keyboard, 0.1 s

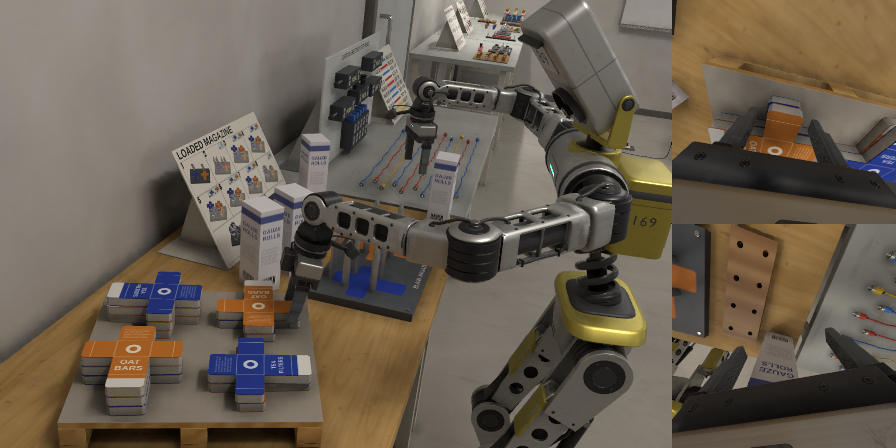R 277 603 1833, 0 100 0, -23 0 97, 110. L -25 681 1137, -21 98 -3, 11 0 -99, 71. Base. Camera 771, 4 40 91, 100 -9 0

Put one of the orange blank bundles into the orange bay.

L> x40
